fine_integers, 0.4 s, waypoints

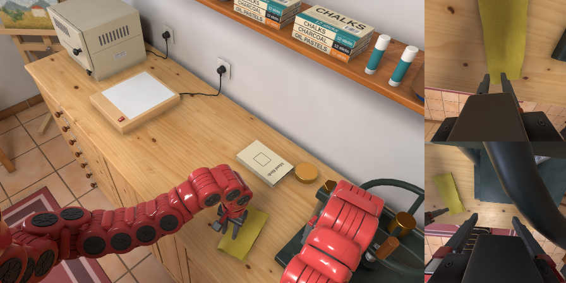R 683 -204 235, 0 0 -100, 0 -100 0, 80. L 619 41 60, -7 -2 -100, 29 -96 0, 25. Camera 270 -251 1002, 45 49 -75, 73 -68 0
68312,-20380,23501,-31398,-13,11,8000,61901,4100,5966,31003,4529,-1056,2476

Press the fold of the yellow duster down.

68298,-20291,23494,-31396,-8,0,8000,65244,9190,11966,31081,4533,-97,8000
